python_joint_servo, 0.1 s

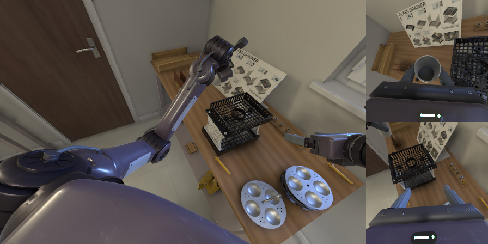R joints 73 78 -57 133 -62 -10 -68, 494 -193 316, 62 36 -70, 50 -87 0, 86. L joints 42 1 -15 94 -5 -92 158, 689 129 335, 70 2 -72, -47 -74 -48, 55. Torso joints 780. Base. Head 27 50. Camera 124 33 666, 57 29 -77, 45 -89 0
right.servo_j([1.269, 1.361, -0.997, 2.316, -1.086, -0.178, -1.190])
right.gripper.move(0.086)
left.servo_j([0.735, 0.024, -0.264, 1.647, -0.079, -1.605, 2.752])
left.gripper.move(0.055)
torso.move(0.780)
base.move(0.000, 0.000, 0.000)
head.move(0.464, 0.880)

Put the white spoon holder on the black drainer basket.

left.servo_j([0.713, -0.025, -0.340, 1.675, 0.019, -1.611, 2.860])
left.gripper.move(0.051)
